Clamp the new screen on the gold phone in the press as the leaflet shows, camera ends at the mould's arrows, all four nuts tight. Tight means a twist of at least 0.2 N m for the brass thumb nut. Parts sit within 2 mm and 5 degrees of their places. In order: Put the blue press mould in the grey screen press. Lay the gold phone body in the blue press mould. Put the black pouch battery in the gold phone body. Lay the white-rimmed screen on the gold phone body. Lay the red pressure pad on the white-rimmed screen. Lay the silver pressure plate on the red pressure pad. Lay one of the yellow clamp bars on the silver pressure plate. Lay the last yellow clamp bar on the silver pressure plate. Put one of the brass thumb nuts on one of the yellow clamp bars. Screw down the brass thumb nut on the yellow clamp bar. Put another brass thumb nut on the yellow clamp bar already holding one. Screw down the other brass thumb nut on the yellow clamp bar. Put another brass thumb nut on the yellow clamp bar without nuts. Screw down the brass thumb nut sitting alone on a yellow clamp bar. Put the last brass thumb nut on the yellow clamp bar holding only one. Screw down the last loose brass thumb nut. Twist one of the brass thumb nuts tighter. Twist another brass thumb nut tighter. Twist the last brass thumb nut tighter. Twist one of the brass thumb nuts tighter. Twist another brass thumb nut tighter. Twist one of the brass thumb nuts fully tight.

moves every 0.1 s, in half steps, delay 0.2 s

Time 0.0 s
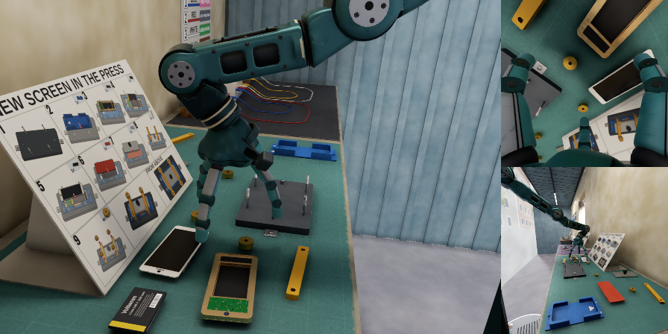C522 R496583410500600500401500490148t500416653i573542653m427542653e539500410

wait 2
R496500499499496503500
R490500501496490506500
R485498501492484507500
R482496502491480510500
R478494504490474514500
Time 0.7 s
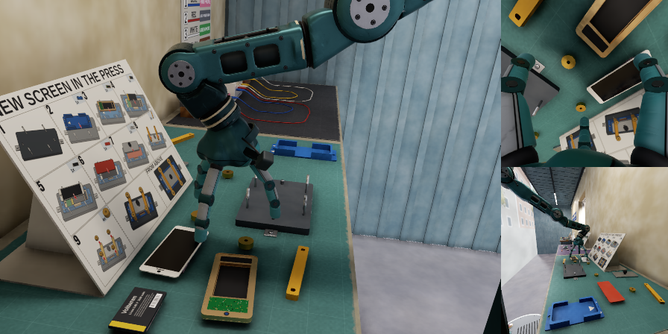C522 R495583410498600498401498486148t500416653i573542653m427542653e540501410

R478494504489466517500
R478488504489460517500
R482484504491456516500
R486480509491452518500
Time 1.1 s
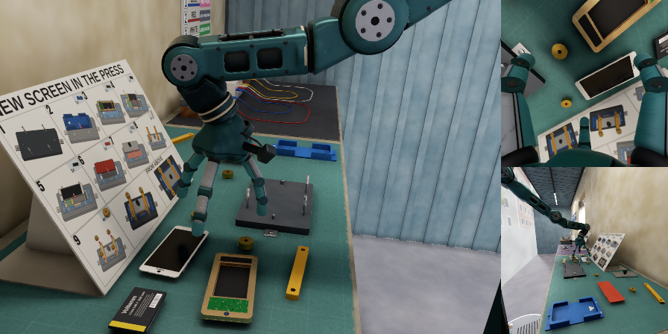C522 R490582410490599489406487467148t500416653i573542653m427542653e543506411

R494476513494450519500
R502472516497446516500
R512470521501444515500
R521468524505444513500
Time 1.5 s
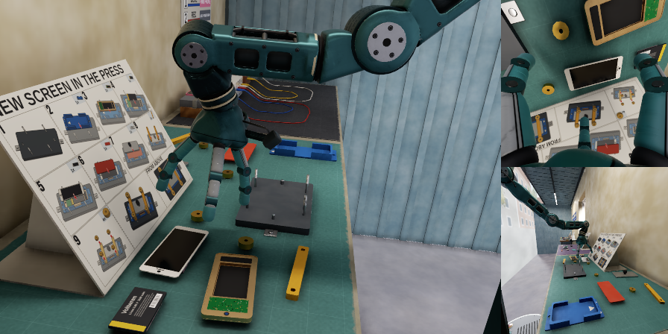C522 R487577412483596478426473438148t500416653i573542653m427542653e549513413

R529466528510444509500
R537464534513446506500
R545462537514448504500
R547464538517452500500
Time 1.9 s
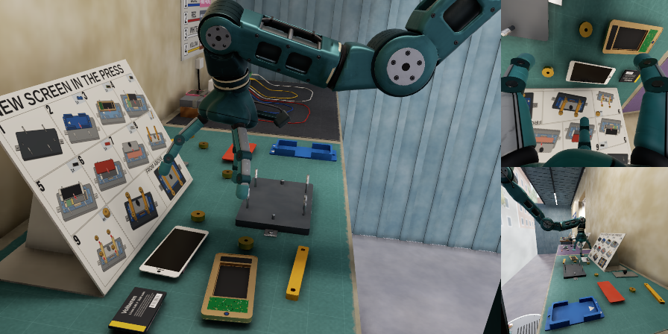C522 R491570417485595474462470413148t500416653i573542653m427542653e558520414

R552464539519456500500
R553466536518462498500
R553468536520466495500
R548470534519470493500
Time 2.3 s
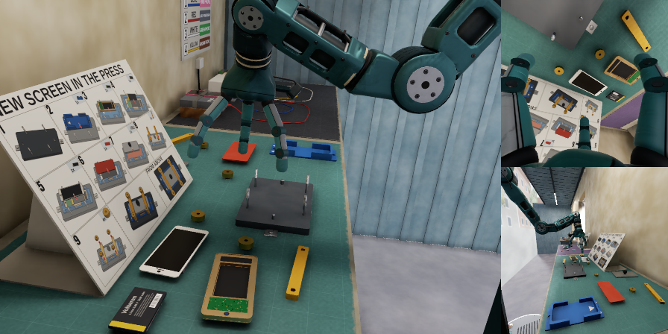C522 R501562426491598481497481402148t500416653i573542653m427542653e567526415

R543472532517476494500
R536478525513482495500
R530482519511486496500
R522486514508490497500
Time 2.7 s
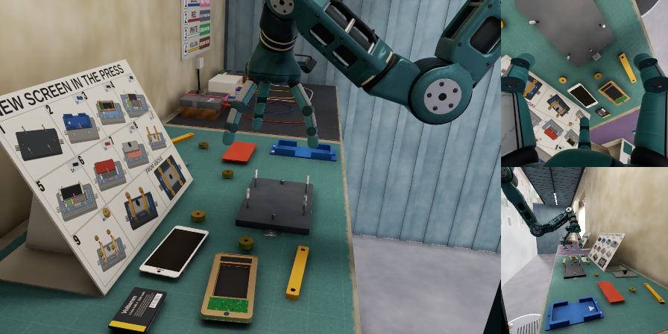C522 R512555434497600494519495402148t500416653i573542653m427542653e574530415

R513494508503494497500
R505498502501498497500
hold
hold
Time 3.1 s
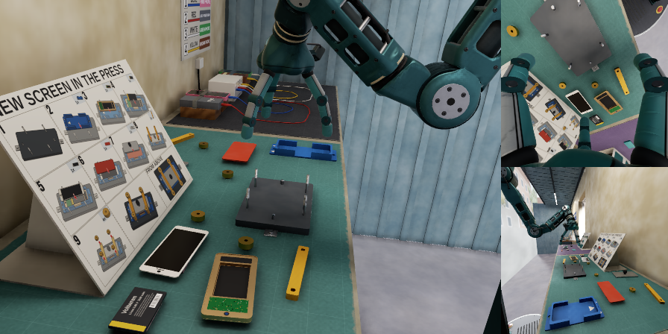C522 R518552437500600500527500404148t500416653i573542653m427542653e577531415

hold
B500500499
B500500492
B500500479
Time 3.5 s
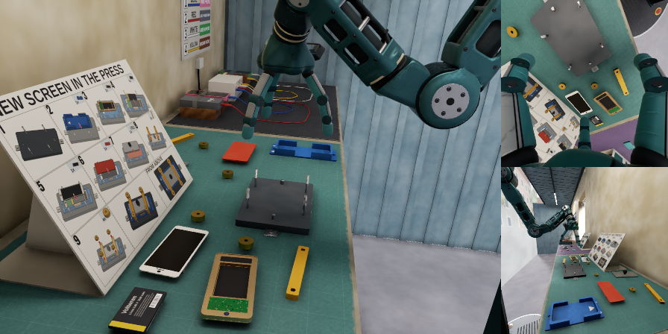C522 R518552437500600500527500404148t500416653i573542653m427542653e577531415

B500500463
R500500504 B500500449
B500500439
B500500433
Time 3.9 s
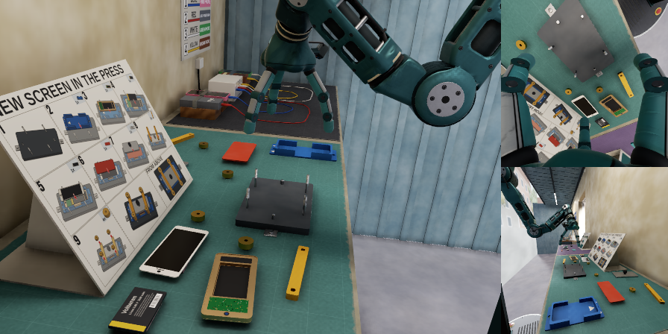C522 R520552446500600500519500402148t500416653i573542653m427542653e577531418

B500500430
R502500499 B500500430
B500500434
B500500441
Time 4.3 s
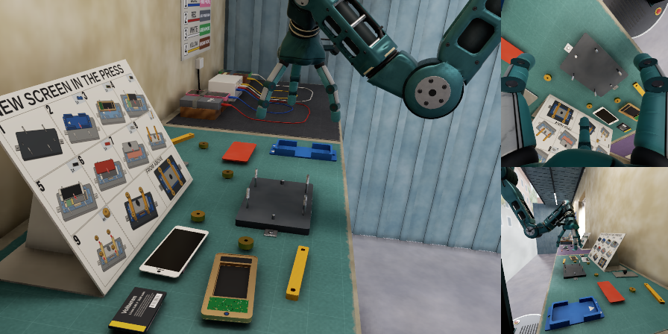C522 R529552469500600500499500400148t500416653i573542653m427542653e579531429

B500500451
B500500463
R499500499 B500500478
B502500494
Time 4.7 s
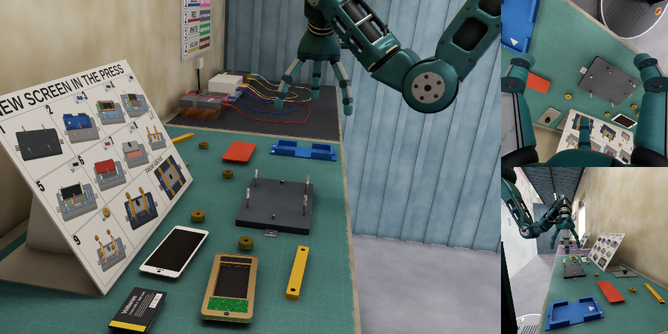C522 R540552485500600500482500402148t500416653i573542653m427542653e583531438

R497500497 B511500510
B526501525
R492502500 B541501537
B550502544
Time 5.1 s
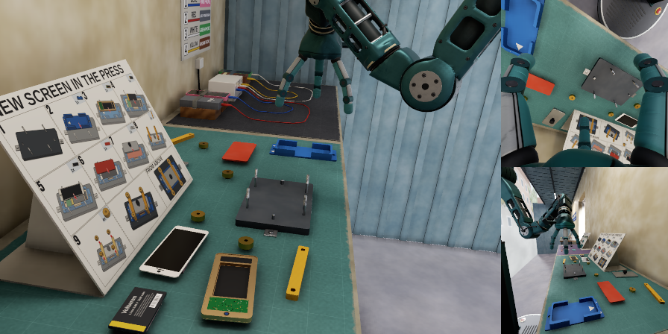C522 R538551486499600500481500402148t500416653i573542653m427542653e581531440

R486506502 B553502547
B549502544
B540501536
R512494496501500502500 B526501523
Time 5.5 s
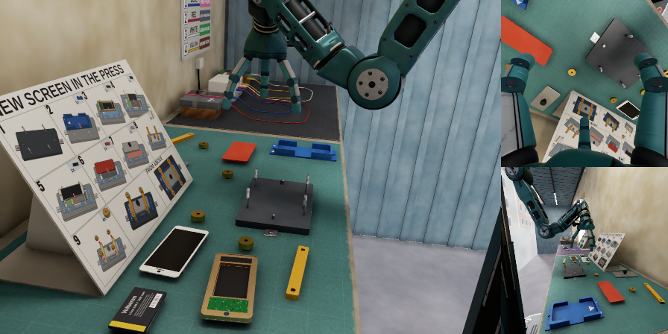C522 R506552480501600500495500400148t500416653i573542653m427542653e559531440

B511500509
hold
hold
R504500502
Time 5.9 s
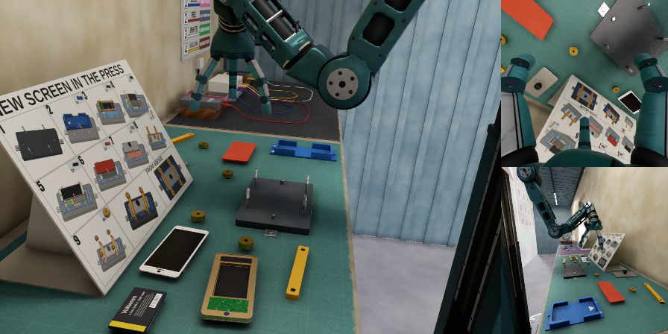C522 R494552475501600500501500400148t500416653i573542653m427542653e546531438

hold
R494502499
hold
hold
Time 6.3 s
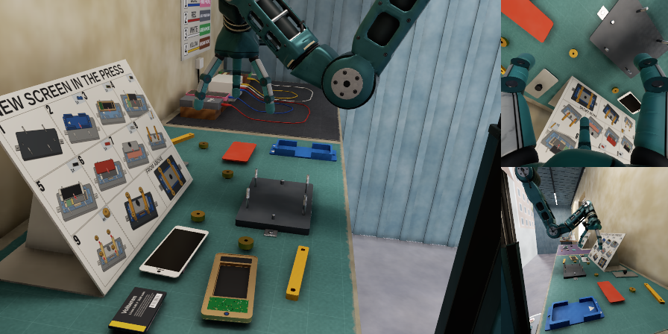C522 R495552476500600500500500400148t500416653i573542653m427542653e547531438

hold
hold
hold
Rt500495498i504503498m496503498
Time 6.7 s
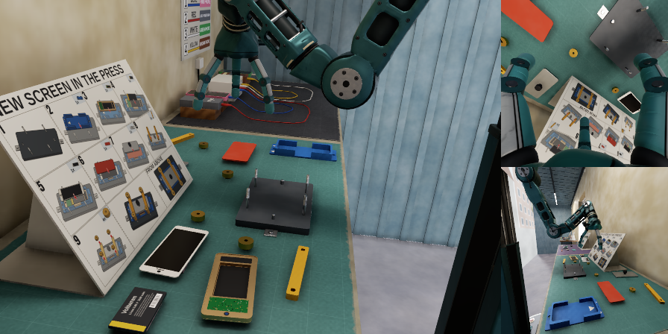C522 R496552476500600500500500400148t500416653i573542653m427542653e546531438

Rt500487492i512507493m488507493
Rt500480487i518510488m482510488
Rt500482486i517510487m483510487
Rt500489490
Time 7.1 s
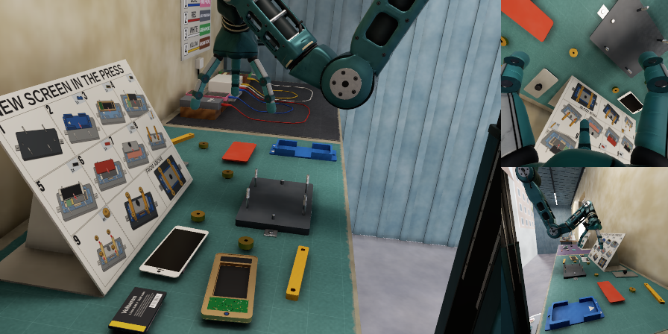C522 R495552476500600500500500400148t500407647i580546649m420546649e546531438

hold
hold
hold
Rt500501503i493496506m507496506
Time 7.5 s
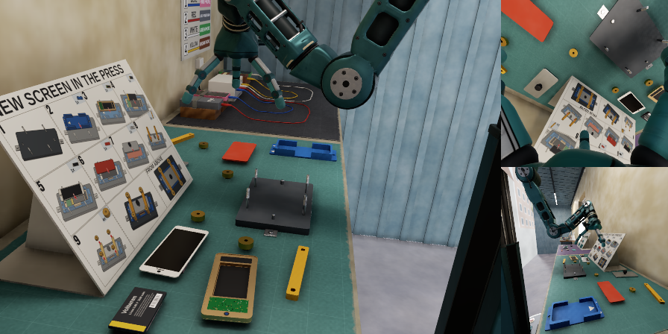C522 R495552476500600500500500400148t500392635i594554638m406554638e546531438

Rt500516513i486492511m514492511
Rt500523515i481489512m519489512
Rt500520511i483490509m520489510
Rt500529512i488493505m519489508
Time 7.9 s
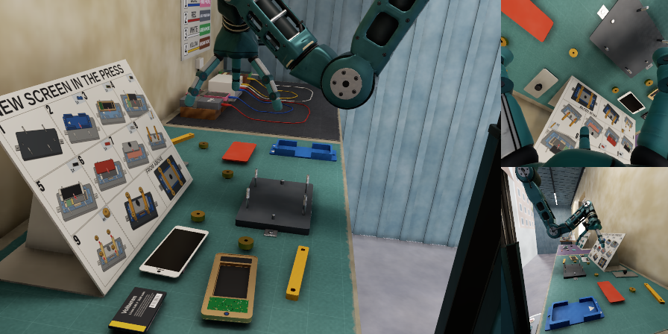C522 R495552476500600500500500400148t500396640i588551643m412551643e546531438

Rt500527509i490494503m516491505
Rt500522506m513493502
Rt500513502m509495501
Rt500510500m508495499
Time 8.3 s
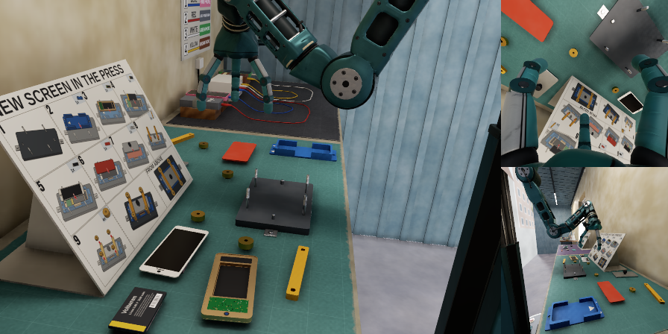C522 R495552476500600500500500400127t500435658i569540652m437536655e546531438

Rt500509499m507496499
Rt500509499m507496499
Rt500510498m506496499
R502502503500502500500t500511497
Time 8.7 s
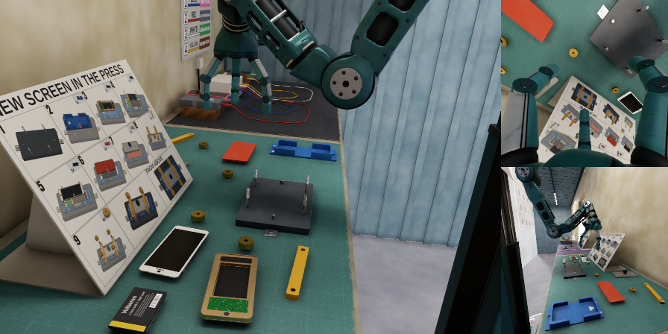C522 R495552476500600500500500400108t500449658i566538653m448530654e546531438

R516508516500512500500t500510496
R533516530500524500500t500509496
R550524543500534500500
R562532557500544500500
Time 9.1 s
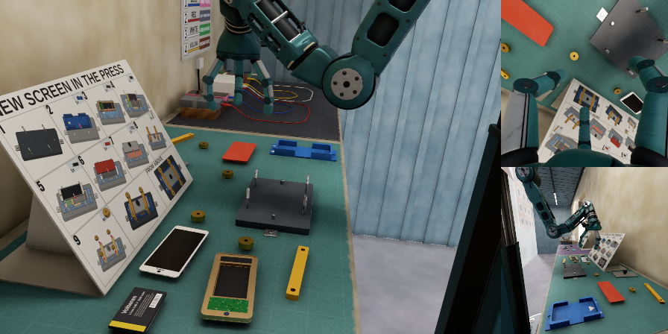C522 R498553478500600500494500400095t500463655i566538653m453527653e547531439

R572536569500552500500
R581540575500556500500
R583542577502558499500
R583542577502560499500
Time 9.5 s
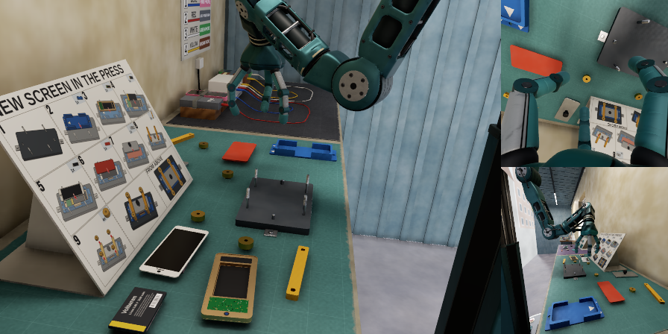C522 R510559489500600499465499406093t500467653i566538653m453527653e553533442

R581540575502560499500
R583540577502560499500
R583542577502558499500
R581540578502558499500
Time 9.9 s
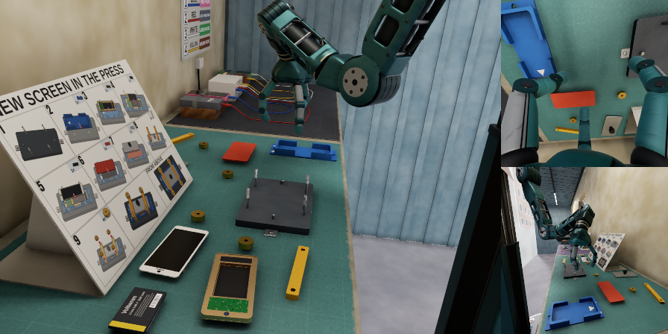C522 R530570508499600499423499436093t500467653i566538653m453527653e557533448

R580540576500560497500
R579540574502558499500
R570536566502550499500
R559532554502542499500
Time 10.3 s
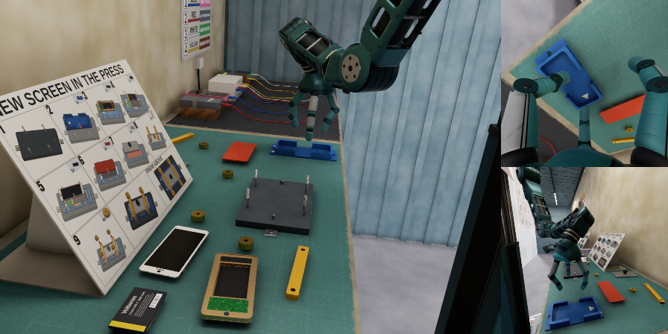C522 R548579525500600499403500476093t500467653i566538653m453527653e560529461

R540528536502528499500
R521524520500516500500
R507514507
R503504500
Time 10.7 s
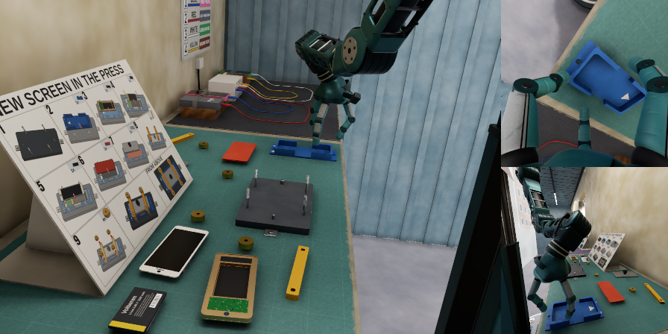C522 R559586535500600500400500502093t500467653i566538653m453527653e562522473

hold
hold
R497510495
R496522491502500499500
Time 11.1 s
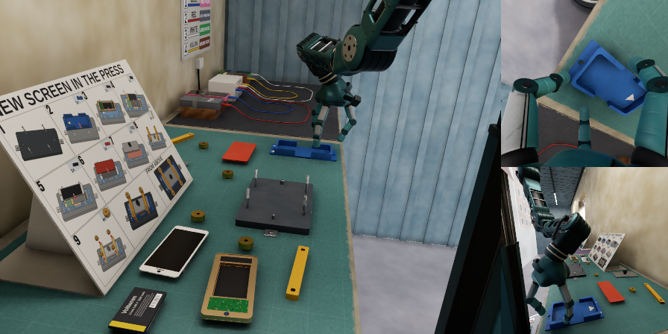C522 R560587536500600500400500505093t500467653i566538653m453527653e562521475

R497528492
R499528496
R500524500
R500518500
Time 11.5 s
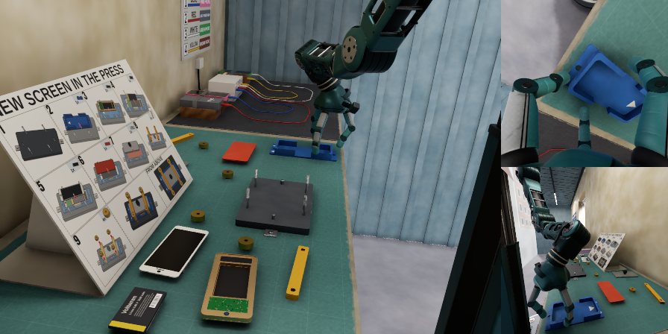C522 R560592535500600500400500505093t500467653i566538653m453527653e562522474

R500508500
hold
hold
Rt500511499i494497500m509495499
